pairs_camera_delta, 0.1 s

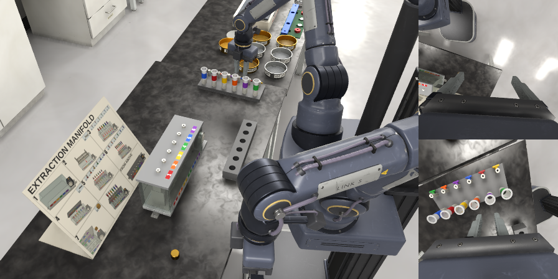R 127 -274 1622, -1 70 71, 82 41 -40, 28. L 80 227 735, 0 70 71, -8 71 -70, 110. Base. Camera 1115, 0 -70 -71

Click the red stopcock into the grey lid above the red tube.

R: position x=+25 y=-19 z=+46 rotation rx=+0.0 ry=-5.6 rz=-5.7 | L: position x=+0 y=+0 z=+0 rotation rx=-0.1 ry=+0.0 rz=+0.0 | base forward=+0 left=+0 turn_left=+0.0
